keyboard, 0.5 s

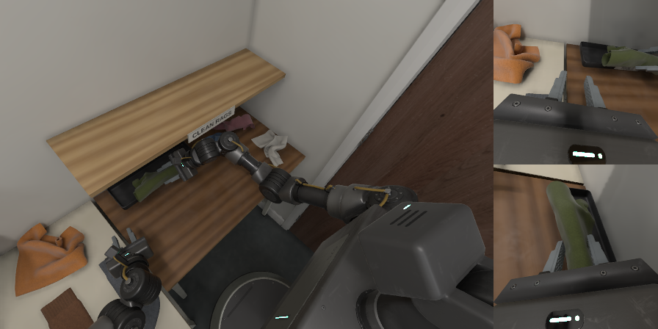R -213 798 469, -77 61 -18, -56 -52 65, 43. L -289 773 226, -55 43 72, 80 0 61, 34. Camera 868, 11 82 56, 99 -13 0

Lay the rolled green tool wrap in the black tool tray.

R> a3 f1 s1 q1 x5
